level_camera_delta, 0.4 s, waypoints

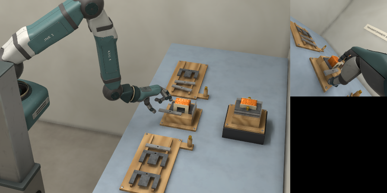R 64 995 1378, 48 86 16, 82 -51 27, 43, tips 15 7 125, 15 87 125, 6 43 74. Base. Camera 1082, 0 57 82, 100 0 0

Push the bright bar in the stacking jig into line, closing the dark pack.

R498499521506496483499t500500500i500500500m500500500 B500500500
